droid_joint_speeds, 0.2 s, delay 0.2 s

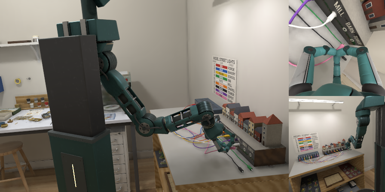R joints 77 27 86 36 -100 51, 276 -516 60, 23 -58 -78, -67 -68 31, 1, tips 0 -10 137, 5 3 134, -9 5 137. Torso joints 666. Base. Camera -766 -664 572, 85 47 -24, 47 -88 -7

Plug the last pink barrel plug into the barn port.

[-0.03, 0.21, -0.54, -0.01, 0.20, -0.27, 1.00, 0.000, -0.005, 0.005, 0.004, 0.005, 0.005, 0.001, 0.005, 0.006, 0.000, 0.000, 0.000, 0.00]
